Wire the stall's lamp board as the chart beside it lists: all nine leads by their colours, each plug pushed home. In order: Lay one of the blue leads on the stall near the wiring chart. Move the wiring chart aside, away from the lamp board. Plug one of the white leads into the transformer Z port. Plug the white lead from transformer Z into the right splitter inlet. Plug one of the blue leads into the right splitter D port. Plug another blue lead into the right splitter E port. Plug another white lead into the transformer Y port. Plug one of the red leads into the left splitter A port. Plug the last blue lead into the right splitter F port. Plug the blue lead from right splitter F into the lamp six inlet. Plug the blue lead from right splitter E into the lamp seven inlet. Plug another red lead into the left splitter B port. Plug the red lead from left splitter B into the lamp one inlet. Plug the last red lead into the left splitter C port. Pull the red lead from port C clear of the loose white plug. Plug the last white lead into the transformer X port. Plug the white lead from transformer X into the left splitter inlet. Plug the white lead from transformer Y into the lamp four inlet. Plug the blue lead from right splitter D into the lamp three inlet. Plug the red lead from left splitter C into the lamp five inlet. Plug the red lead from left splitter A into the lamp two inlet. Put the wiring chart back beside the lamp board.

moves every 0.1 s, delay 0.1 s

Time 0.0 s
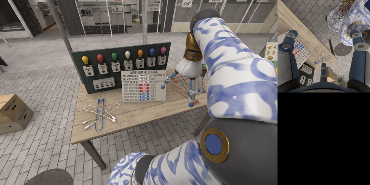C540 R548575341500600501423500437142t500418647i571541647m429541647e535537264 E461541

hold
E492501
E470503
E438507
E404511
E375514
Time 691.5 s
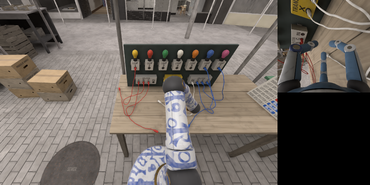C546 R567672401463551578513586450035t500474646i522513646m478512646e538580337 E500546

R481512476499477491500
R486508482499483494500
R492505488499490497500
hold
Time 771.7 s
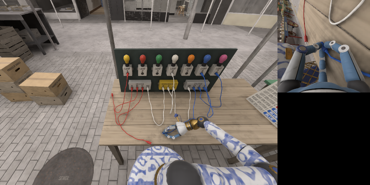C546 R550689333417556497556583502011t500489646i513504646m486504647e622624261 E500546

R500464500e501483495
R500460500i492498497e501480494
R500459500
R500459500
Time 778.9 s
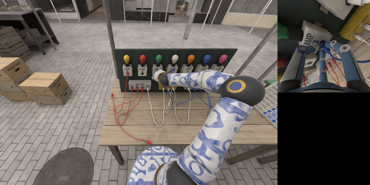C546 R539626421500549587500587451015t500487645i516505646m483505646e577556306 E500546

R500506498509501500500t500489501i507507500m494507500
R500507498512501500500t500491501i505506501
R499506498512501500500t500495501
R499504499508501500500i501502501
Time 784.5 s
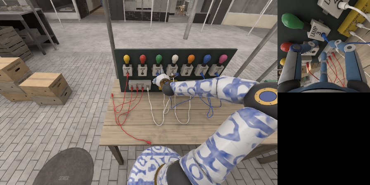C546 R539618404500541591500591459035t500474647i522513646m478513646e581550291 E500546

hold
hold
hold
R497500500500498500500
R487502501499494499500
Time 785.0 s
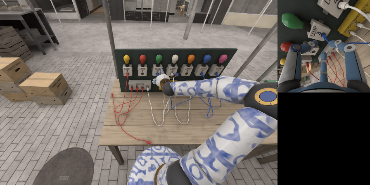C546 R538618404498541591501591459035t500474647i522513646m478513646e581550291 E500546

R473505502498487497500
R457509501498479495500
R443512497498472493500
R431516491498465491500
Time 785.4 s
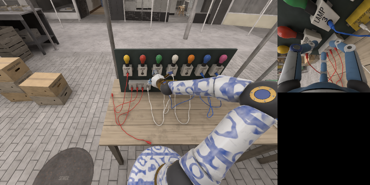C546 R517622404473545585522589460035t500474647i522513646m478513646e581552296 E500546

R422520481498458489500
R418525469498452487500
R419530455499447486500
R425535440501442485500
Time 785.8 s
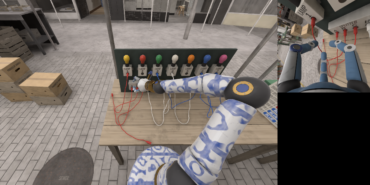C546 R487632392439555557555581481035t500474647i522513646m478513646e577557307 E500546

R436540427502437485500
R449544417503432484500
R466548411505427485500e473528539
R486549411506425487500e469532539
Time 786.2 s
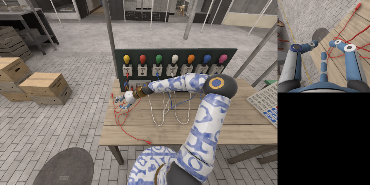C546 R464653352432571485555564553035t500474647i522513646m478513646e568566322 E500546

R507549418504425488500e463533536
R525546430501426488500e456532532
R538541445499429487500e453532528
R545533462496433487500e452530523
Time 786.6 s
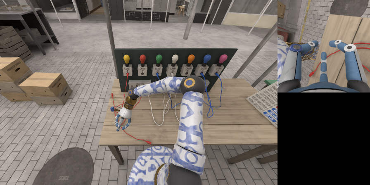C546 R477671324487579440491559580035t500474647i522513646m478513646e552579335 E500546

R546525477494439487500e452527517
R543517490492445486500e454526512
R537510500492452485500e457524508
R530504506492460485500e462521505
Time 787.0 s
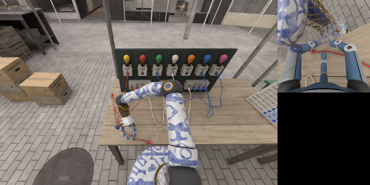C546 R495677321546569444453572551035t500474647i522513646m478513646e535589340 E500546

R522500508493468487500e467518503
R515498508494475489500e474514501
R510498507496482491500e480510500
R505499504498490494500e488505499
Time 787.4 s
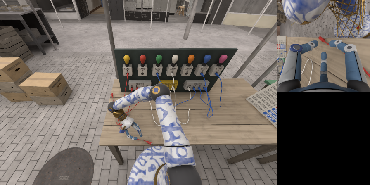C546 R501677324569558456451582530035t500474647i522513646m478513646e525596341 E500546

R502499502e494504500
R501499500500498499500
hold
hold
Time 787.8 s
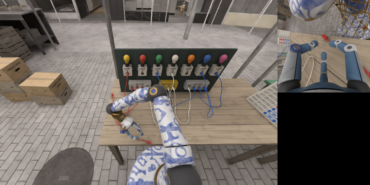C546 R502676325572556459451583528035t500474647i522513646m478513646e524596341 E500546

R513507493500498500500e500491498
R526514485500495500500e503487497
R533517481500494500500e509492499
R530516483500494500500e512497501
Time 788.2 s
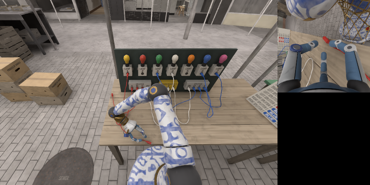C546 R511681320575556463450583525035t500474647i522513646m478513646e525593340 E500546

R519509490e508499501
R507503496e504500501
hold
hold
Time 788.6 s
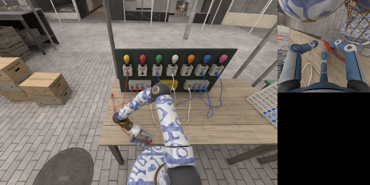C546 R516684317576556465449583523035t500474647i522513646m478513646e527593341 E500546

R503505499
R505509498
R504512498
R501512499
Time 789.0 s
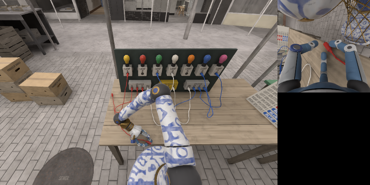C546 R517687317576555465450583523035t500474647i522513646m478513646e527595341 E500546

R500511500
R500510500
R501508499m498506502
Rt500506500i498501500m504506502
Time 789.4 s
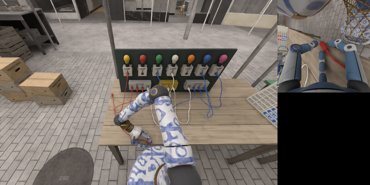C546 R517690317576556466450583524033t500474647i523511647m478502644e526597342 E500546

Ri499502500
Rt500506500m505507502
Rt500506500m506507502
Rt500506500m506507502
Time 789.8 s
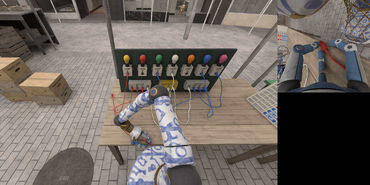C546 R517690317576556467449583525027t500481647i524512647m481501645e526597342 E500546

Rt500506500m506507502
Rt500500499m507506501
Rm507505501
Rm507505501
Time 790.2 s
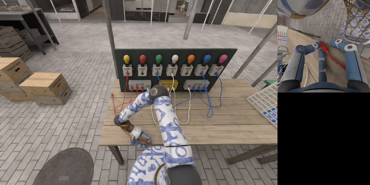C546 R517690317576556466450583524023t500482647i524513647m486499646e526598342 E500546

Rm507505501
Rt500503499i496499499m504506500
Rt500506498i493497498m506505498
R500497499
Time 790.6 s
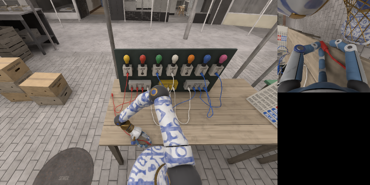C546 R517691317576556466450583524021t500482646i523512647m489499645e526598342 E500546

R500490500i494497498m505504499
R500479500m503501499e508485497
R500467501i495498498m503500499e511477495
R501461500t500501500e511473493
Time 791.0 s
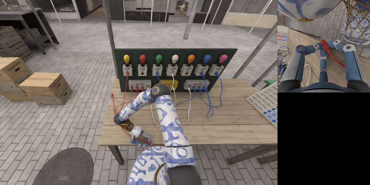C546 R517680317575556466449583524013t500487645i519511645m492502645e529592340 E500546

R501459500
R500459500
R500458500
R500468500
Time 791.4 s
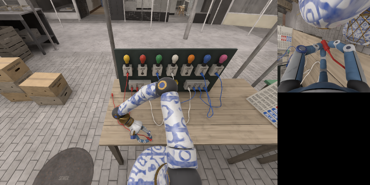C546 R517665317575556466449583524012t500488645i519511645m492502645e532578336 E500546

R500484500
R500496500
hold
hold
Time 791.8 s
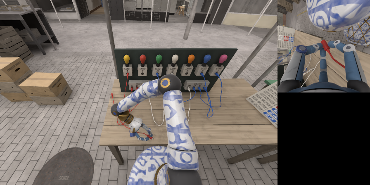C546 R517661317575556465449583524012t500488645i519511645m492502645e533576334 E500546

R500499502
R503496511501499500500e506500500
R509490525502497500500e511496498
R515483538503494500500e513489494
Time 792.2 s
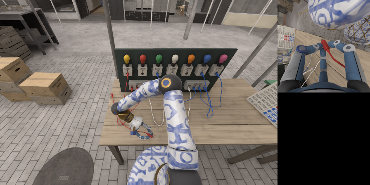C546 R519659322576556467449583524012t500488645i519511645m492503645e535575334 E500546

R521475546504490500500
R527468548505484500500
R531463547505480501500e516464474
R533459542505477501500e516458466
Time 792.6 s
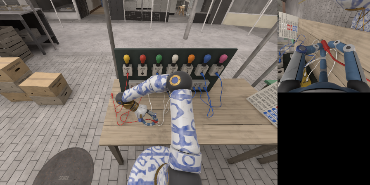C546 R531645344580559489443580516012t500488645i519511645m492503645e542564327 E500546

R534457537505475501500e518455457
R535456531505473501500
R534457525505474501500
R529461519504476501500e517464443
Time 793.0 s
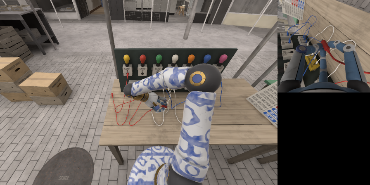C546 R543629356578560518438579502012t500488645i519511645m492503645e550546307 E500546

R524468514503480501500e512472446
R520473511503483501500e503476447
R516478508502485501500e491479447
R512482505502488501500e484483453
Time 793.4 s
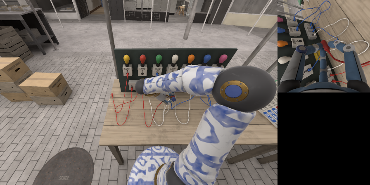C546 R552617362569561540439578487012t500488645i519511645m492503645e552536285 E500546

R509488503501491500500e485489464
R507492503501493500500e492494476
R505494502501494501500e499497484
R505494502501495501500e507498488
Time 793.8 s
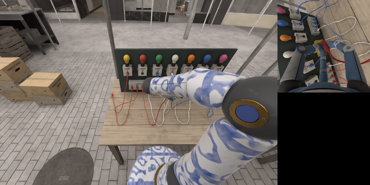C546 R555614363564560547440578482012t500488645i519511645m492503645e548533274 E500546

R505494501501495501500e513500491
R505494502501495501500e516502492
R505495502501495501500e516502492
R505495502500496501500e514502493
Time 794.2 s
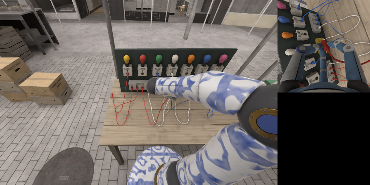C546 R556612364560561552440577479012t500488645i519511645m492503645e554533270 E500546

R504496501500496500500e511502494
R503497501e507501496
Re503500498
R500500500
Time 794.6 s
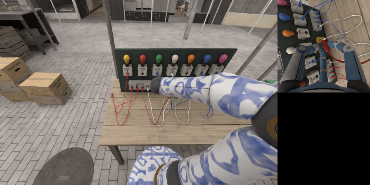C546 R558611364558561554441577477012t500488645i519511645m492503645e557534268 E500546

hold
hold
hold
hold
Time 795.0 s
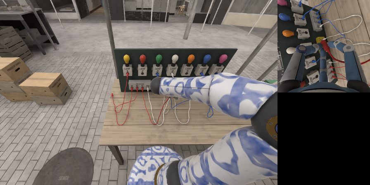C546 R558611364558561554441577477012t500488645i519511645m492503645e557534268 E500546

hold
R500500500500499501500
R500500502
R501500506500498500500
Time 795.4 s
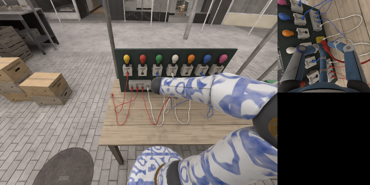C546 R557611365557561555440577476012t500488645i519511645m492503645e558534268 E500546

R501500512501497500500
R502500517501496500500
R504500521502495500500
R504499524502493500500e494500508
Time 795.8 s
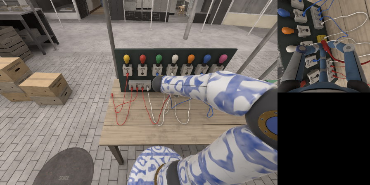C546 R559611372554560559442577474012t500488645i519511645m492503645e554533270 E500546

R505499528502492500500e504502511
R509498535502489500500e514505515
R516498547503485501500e524509519
R526498558505480501500e530512521
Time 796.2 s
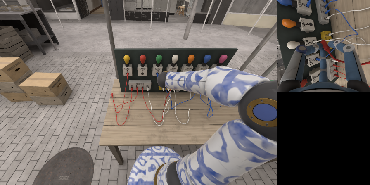C546 R562610386545559567446578468012t500488645i519511645m492503645e559535276 E500546

R535500561506477501500e529514520
R542503554506475502500e528515518
R544508542505475502500e540521514
R542512529504478502500e545525509
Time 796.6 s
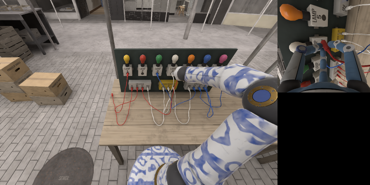C546 R577612409518555581457579456012t500488645i519511645m492503645e572542285 E500546

R536513518504482502500e536523506
R524509510503487502500e512512507
R516507505503490501500e496501510
R517507504503490501500e493501513
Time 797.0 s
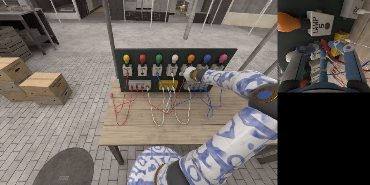C546 R587616414500552585465580451012t500488645i519511645m492503645e579547289 E500546

R521512502502488502500e500506514
R522515499502486502500e507511515
R519516496502486502500e509513514
R515514494501488501500e508512512
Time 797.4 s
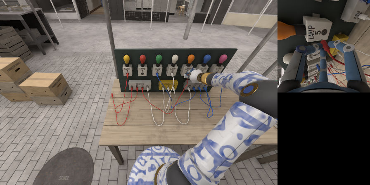C546 R595622414483550585472580447012t500488645i519511645m492503645e580551295 E500546

R511511494501491501500e507510509
R507509495501493501500e506508507
R504506497501496501500e504505505
R502502498500498500500e502503502
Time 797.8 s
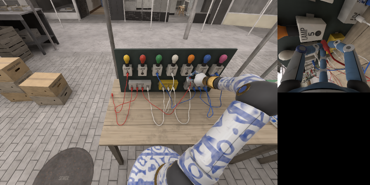C546 R598626411473548583477581446012t500488645i519511645m492503645e582554298 E500546

Re500501500
hold
hold
hold
R500500500
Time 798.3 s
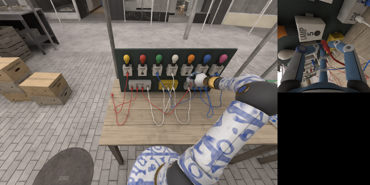C546 R598626411473549583477581445012t500488645i519511645m492503645e582554298 E500546

hold
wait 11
R500499507499498500500
R499499513498496500500t500503499i493497498m507498497
R498499517497495500500t500503498i493496497
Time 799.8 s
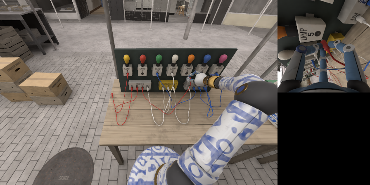C546 R598626415470550581480579443011t500489645i519511646m493502644e582556300 E500546

R498499516497496500500
R499499510i492496497
Rt500502499
R500499500m507499497
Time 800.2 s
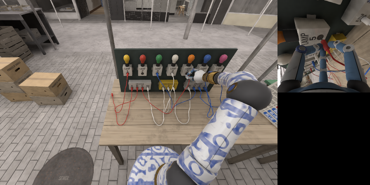C546 R597625418467552579481578441011t500489644i519511646m493502644e582559304 E500546

hold
hold
Ri493495497
hold
hold
